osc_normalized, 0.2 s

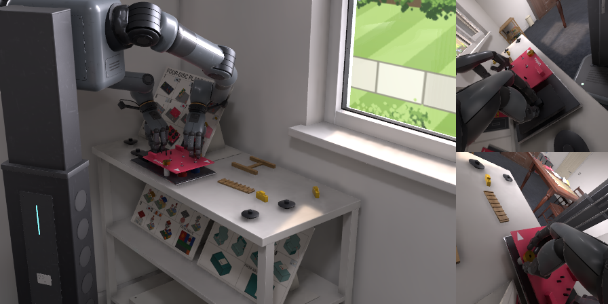R 451 -224 65, 1 1 -100, -100 -10 -1, 27, tips 16 25 124, 25 68 125, 6 69 125, -13 40 66. L 481 -47 47, 0 0 -100, 52 86 -1, 9, tips 17 -33 123, 24 -57 125, 6 -58 125, -14 -43 56. Base. Camera -1543 -1036 849, 89 31 -34, 33 -94 0

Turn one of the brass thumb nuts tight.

[0.002, -0.002, 0.000, -0.007, -0.005, 0.667, 0.41, 0.001, -0.009, 0.004, 0.000, 0.000, 0.000, 0.000, 0.000, 0.000, 0.000, 0.000, 0.000, 0.000, 0.000, 0.000, 0.000, 0.000, 0.000, 1.00, 0.000, 0.000, 0.000, 0.000, 0.000, 0.000, 0.000, 0.000, 0.000, 0.000, 0.000, 0.000, 0.000, 0.000, 0.000]
